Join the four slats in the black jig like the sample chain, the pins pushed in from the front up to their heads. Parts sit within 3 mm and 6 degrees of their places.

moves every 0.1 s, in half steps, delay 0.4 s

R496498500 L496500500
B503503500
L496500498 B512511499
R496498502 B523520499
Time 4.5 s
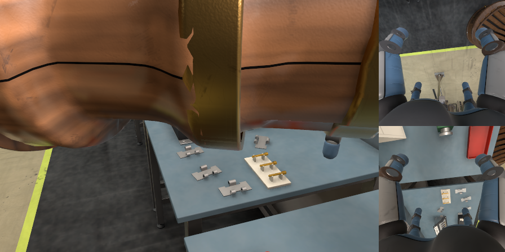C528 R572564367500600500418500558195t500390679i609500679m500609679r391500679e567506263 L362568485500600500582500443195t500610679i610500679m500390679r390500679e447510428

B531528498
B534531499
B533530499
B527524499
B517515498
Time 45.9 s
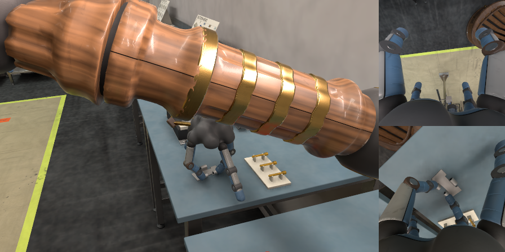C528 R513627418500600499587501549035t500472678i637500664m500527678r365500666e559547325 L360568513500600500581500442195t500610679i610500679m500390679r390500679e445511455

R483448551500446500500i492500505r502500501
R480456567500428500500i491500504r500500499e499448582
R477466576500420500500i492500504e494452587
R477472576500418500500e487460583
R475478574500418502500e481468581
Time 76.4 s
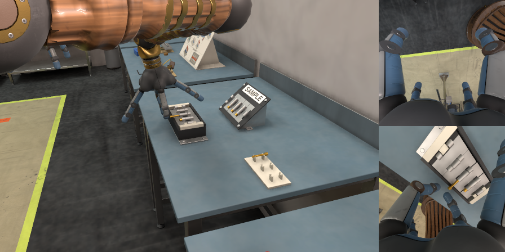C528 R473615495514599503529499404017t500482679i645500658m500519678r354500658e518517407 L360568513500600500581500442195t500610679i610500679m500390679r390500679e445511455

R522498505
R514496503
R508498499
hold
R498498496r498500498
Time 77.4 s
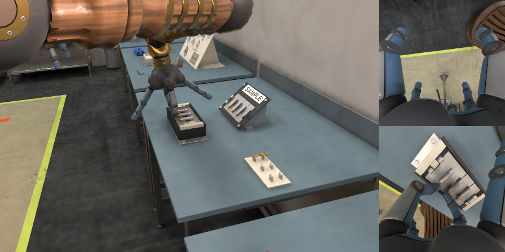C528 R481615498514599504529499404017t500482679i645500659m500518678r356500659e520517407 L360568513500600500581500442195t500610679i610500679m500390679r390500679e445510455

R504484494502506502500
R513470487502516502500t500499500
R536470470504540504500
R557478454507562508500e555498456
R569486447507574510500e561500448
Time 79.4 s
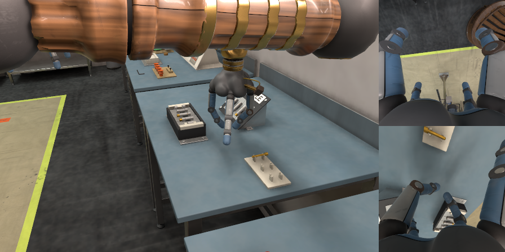C528 R533611456495600499405496530018t500481679i645500659m500518678r356500659e558520356 L360568513500600500581500442195t500610679i610500679m500390679r390500679e445510455

R559514452490570503500e508514463
R551516459490560503500e504514472
R534518472494542502500
R517518485496522500500
R506510494498508498500
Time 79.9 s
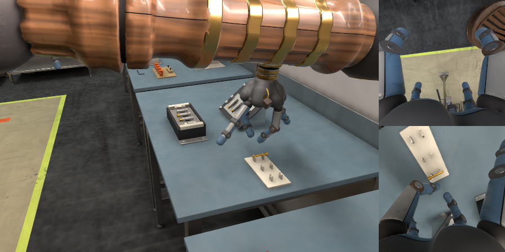C528 R550614443489599497446497584018t500481679i645500659m500518678r356500659e562522343 L360568513500600500581500442195t500610679i610500679m500390679r390500679e445510455

hold
R496498498
R498498498500500500500
R498500498
R496508500
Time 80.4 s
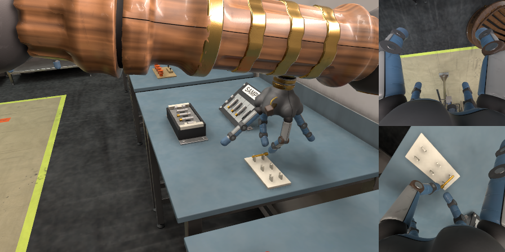C528 R557618437487599496471500596018t500481679i645500659m500518678r356500659e563525338 L360568513500600500581500442195t500610679i610500679m500390679r390500679e445510455

R496516500
R496520500
R498520498t500502500m500498500r498500498
R498516498t500505500m500496500
R498512500
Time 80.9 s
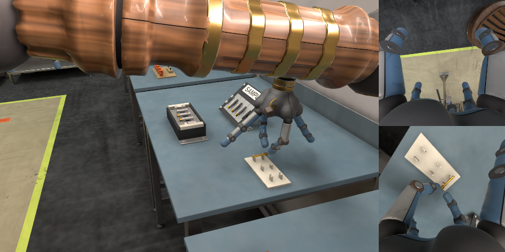C528 R556619437487599496471500596018t500481679i645500659m500518678r356500659e563526338 L360568513500600500581500442195t500610679i610500679m500390679r390500679e445510455

Rt500505500m500495500
Rt500505500m500495500
R498498498t500505500m500495500
Rt500503498m500495497
Rt500508494i498500502m500487491r501500500
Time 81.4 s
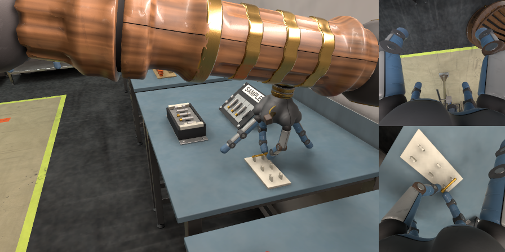C528 R556624437487599496471500596010t500486679i645500659m500515679r357500660e562529338 L360568513500600500581500442195t500610679i610500679m500390679r390500679e445510455

Rt500513490i494500505m500479485r505500504
Rt500514491i490500508m500479486r507500506
Ri491500507r506500505
Ri492500506r505500503
Ri492500505r505500503
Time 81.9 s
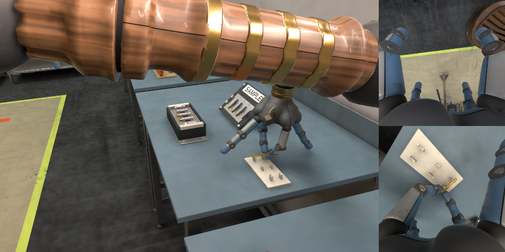C528 R556624437487599496471500596005t500488678i643500661m500512678r361500664e562530338 L360568513500600500581500442195t500610679i610500679m500390679r390500679e445510455

R496496500i492500505
Ri493500504r498500499
Ri493500504
R496498500
Ri494500503
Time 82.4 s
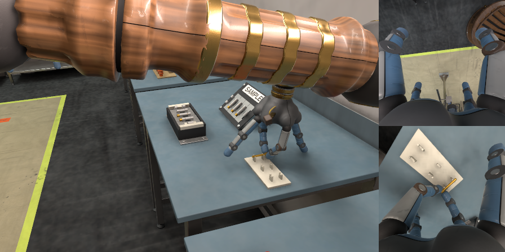C528 R556624437487599496471500596004t500488678i629500671m500512678r375500674e562529338 L360568513500600500581500442195t500610679i610500679m500390679r390500679e445510455

hold
R498490498
R498478498i497500501e501488512
R488466507502490500500e501480516
R469462518504470500500i497500501e498482526
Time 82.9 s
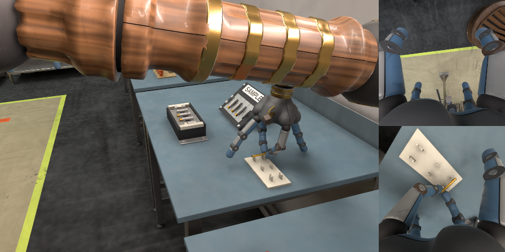C528 R556624438487599496471500596004t500488678i621500675m500512678r371500671e562530338 L360568513500600500581500442195t500610679i610500679m500390679r390500679e445510455

R448464531506450498500e494482536
R431470545510434495500e489486553
R421476551510424495500e484488563
R419480553508422495500e480488565
R419484551508422495500e478490566
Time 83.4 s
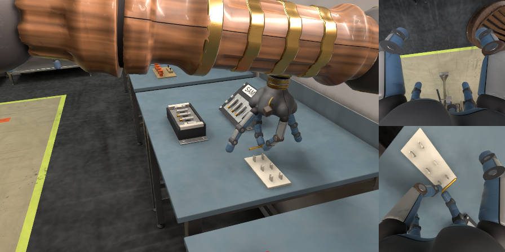C528 R551617441488599496451498587004t500488678i616500677m500512678r371500671e562524342 L360568513500600500581500442195t500610679i610500679m500390679r390500679e445510455

R421486551508422495500e475490570
R421486551508422495500e471492572
R419486551506422494500e467492572
R419488551506422494500e463492575
R419488551504420494500e459494573
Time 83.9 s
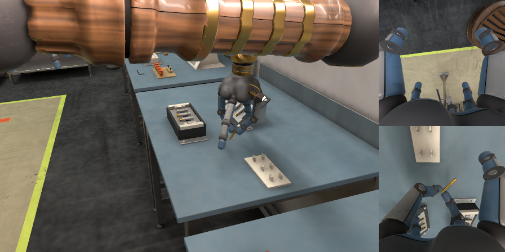C528 R530612456495600498405496531004t500488678i616500677m500512678r371500671e557520358 L360568513500600500581500442195t500610679i610500679m500390679r390500679e445511455

R421490551504420494500e457492571
R421490551502422494500e451492573
R421492551501422492500e445494576
R421492551501420492500e443494572
R423496551499420492500e438494570
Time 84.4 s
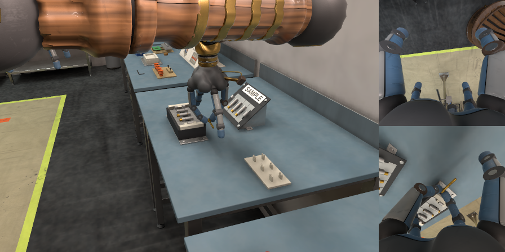C528 R509609471501600500410501456004t500488678i616500677m500512678r371500671e548517377 L360568513500600500581500442195t500610679i610500679m500390679r390500679e445510455

R421496551497422492500e434498566
R421500551497422492500e430502565
R423504549497422492500e428500561
R429512545495428492500e427506555
R438520540495438492500e431514547
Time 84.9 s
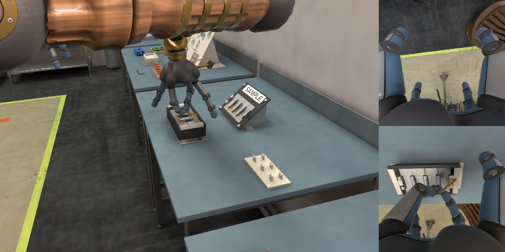C528 R488608487508600501465504406004t500488678i616500677m500512678r371500671e532514396 L360568513500600500581500442195t500610679i610500679m500390679r390500679e445510455

R458528527498456494500e448520531
R479528511502478498500e471518518
R494522498502494500500e488516507
R502508496
R502498498502500500500
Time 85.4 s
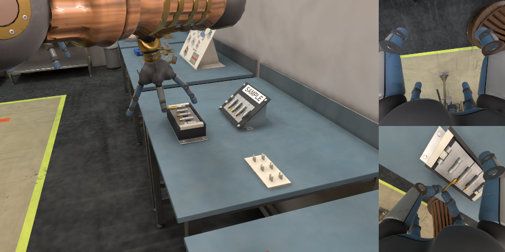C528 R470613499513599503526499403004t500488678i616500677m500512678r371500671e514516410 L360568513500600500581500442195t500610679i610500679m500390679r390500679e445510455

hold
hold
hold
R502498496
R504498494
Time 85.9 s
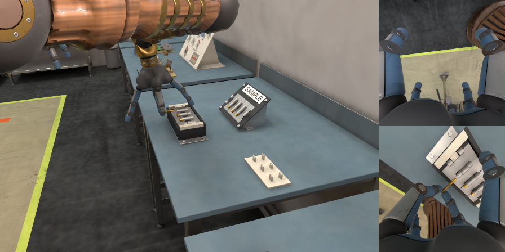C528 R470616500513599504529500404004t500488678i616500677m500512678r371500671e513517411 L360568513500600500581500442195t500610679i610500679m500390679r390500679e445511455

hold
R502498496
hold
hold
R504502500
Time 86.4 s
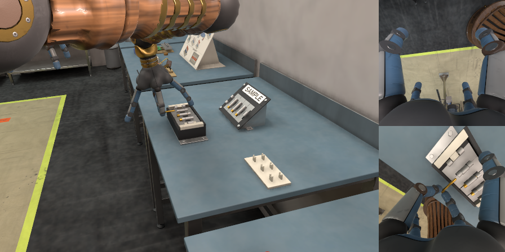C528 R470616499513599504529500404004t500488678i616500677m500512678r371500671e514517411 L360568513500600500581500442195t500610679i610500679m500390679r390500679e445511455

R508506501
R512504501
R512498501
R512494501
R510494499
R510494499
R510494499
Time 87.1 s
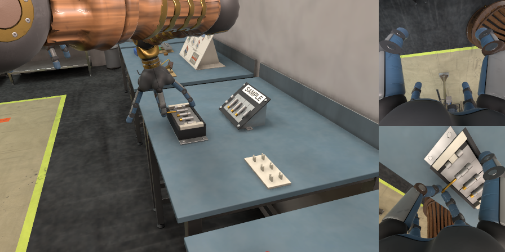C528 R471617500513599504529500404004t500488678i616500677m500512678r371500671e514518411 L360568513500600500581500442195t500610679i610500679m500390679r390500679e445511455

R510494501
R508496499
R506498498
hold
hold
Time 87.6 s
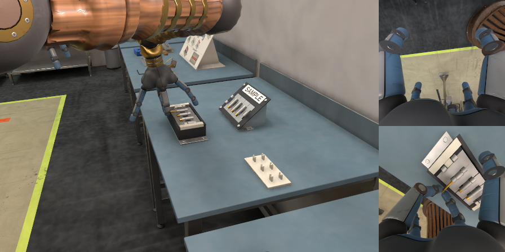C528 R474616501513599504529500404004t500488678i616500677m500512678r371500671e515518410 L360568513500600500581500442195t500610679i610500679m500390679r390500679e445511455

hold
Rt500507496m500490494
Rt500499500m500499500
Rm500501500
Rt500499500m500501500
Rt500499499m500502499
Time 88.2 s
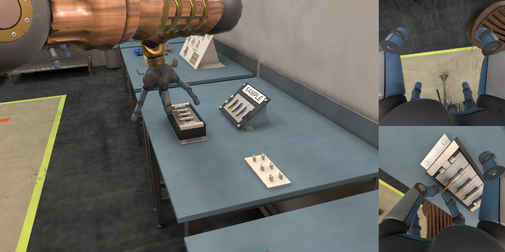C528 R475616501513599504529500404005t500488678i616500677m500512678r371500671e515518410 L360568513500600500581500442195t500610679i610500679m500390679r390500679e445511455

Rt500498499m500502499
Rt500497499m500503499
Rt500498501i510500495m500503501r494500496
R494496494t500498501i517500491r493500495
R485494491i517500490m500502501
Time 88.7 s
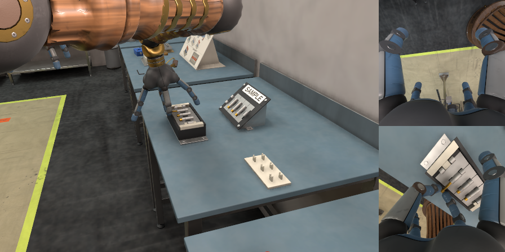C528 R476616501513599504529500404010t500485678i616500677m500514678r371500671e515518410 L360568513500600500581500442195t500610679i610500679m500390679r390500679e445511455

R481494487i516500489r489500491
R483496485t500499500i514500490
R491498481i511500492r491500493
R501498478i506500495r491500492
R509500479r495500496
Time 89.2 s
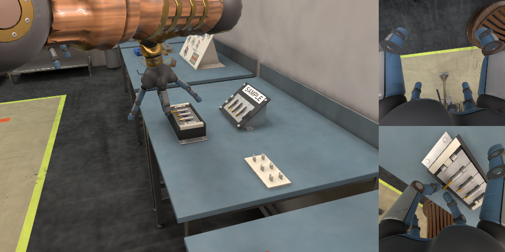C528 R474615500514599504529500404016t500482678i632500668m500518678r366500667e515518410 L360568513500600500581500442195t500610679i610500679m500390679r390500679e445511455

R513500485i501500499r497500497
R518498493i504500497e506498496
R524498500r499500499e504500498
R528498504i502500498r496500496e504502496
R528500504r496500496
